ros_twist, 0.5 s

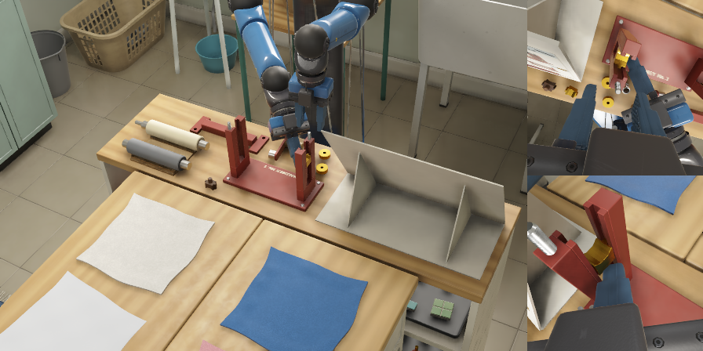R 626 15 107, 76 33 -57, 39 -92 0, 0. L 619 48 233, 4 -3 -100, -22 -97 2, 40. Base. Camera 1963 204 1342, -71 -15 -69, -14 99 -7

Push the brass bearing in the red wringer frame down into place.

right_twist: {linear: {x: -0.005, y: -0.009, z: -0.092}, angular: {x: -0.06, y: 0.14, z: 0.00}}
right_gripper: {position: 0.000}
left_twist: {linear: {x: -0.111, y: 0.129, z: -0.094}, angular: {x: -0.04, y: 0.02, z: 1.13}}
left_gripper: {position: 0.040}
cmd_vel: {linear: {x: 0.000, y: 0.000}, angular: {z: 0.000}}
